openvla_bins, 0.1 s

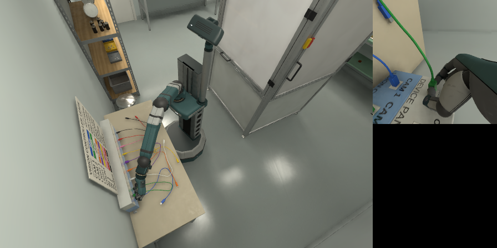R -320 444 1058, -63 65 42, 46 75 -47, 4, tips 20 33 107, 18 59 109, 6 46 63. Base. Camera 1283, 1 -54 -84

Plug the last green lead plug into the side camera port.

132 126 129 128 128 128 0 128 128 128 128 128 128 128 128 128 128 128 128
